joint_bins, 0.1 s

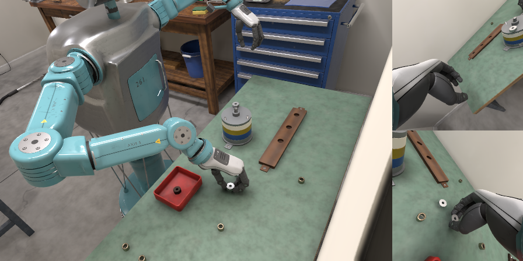R joints 96 64 -96 110 58 -53 47, 556 -289 18, 0 0 -100, 99 17 0, 15, tips 15 31 124, 24 60 125, 6 61 125. L joints 119 66 -91 129 78 -74 52, 470 230 169, 0 0 -100, -97 25 0, 30, tips 15 -24 125, 23 -70 126, 6 -69 125. Torso joints 235. Base. Camera 722 -700 606, -38 66 -65, 91 39 -14

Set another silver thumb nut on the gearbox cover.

133 128 132 131 134 120 126 1 128 128 128 128 128 128 128 128 128 128 128 128 128 128 128 128 81 128 128 128 128 128 128 128 128 128 128 128 128 128
